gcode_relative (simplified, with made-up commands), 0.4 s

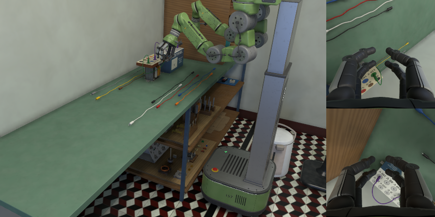R 547 -311 226, 19 -34 -92, -55 74 -38, 22, tips 18 -19 147, 18 19 146, -18 19 147, -18 -19 147. L 535 210 205, 26 44 -86, 34 79 51, 22, tips 18 19 147, 18 -19 147, -18 -19 147, -18 19 146. Base. Camera -277 1800 742, 40 -80 -44, -89 -46 3

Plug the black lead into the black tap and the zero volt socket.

T1 G91 G1 X-39.5 Y-2.9 Z-23.2 A-15.3 B9.2 C13.8 S22.5
T2 G91 G1 X-43.3 Y73.2 Z-37.8 A15.8 B7.9 C-9.0 S22.2
